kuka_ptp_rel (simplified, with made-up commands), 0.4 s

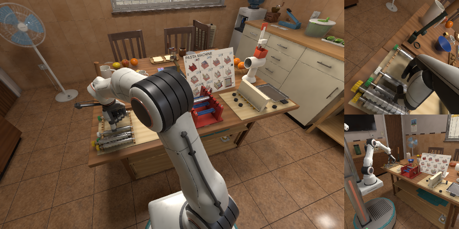R joints -28 25 94 -24 54 18, 595 285 44, -35 0 -94, 94 1 -35, 14, tips 25 42 154, 25 92 156, 9 62 105, -14 57 94, -30 55 85. Torso joints 367. Base. Head -18 46. Camera 18 133 675, 66 -21 -72, -30 -95 0

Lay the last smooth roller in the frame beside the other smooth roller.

PTP_REL {A1 -0.74, A2 0.98, A3 0.92, A4 0.05, A5 -2.10, A6 1.97}
